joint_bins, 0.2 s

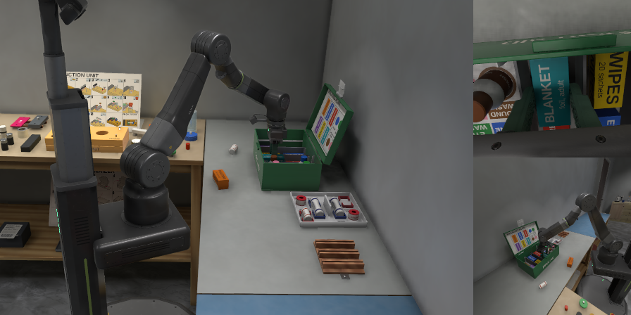R joints -21 46 74 0 60 43, 610 137 878, 0 0 -100, 37 93 0, 39. Torso joints 408. Base. Camera -279 -1318 1642, 41 81 -42, 90 -43 4

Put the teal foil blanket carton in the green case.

128 134 130 128 120 128 84 128 128 128 128
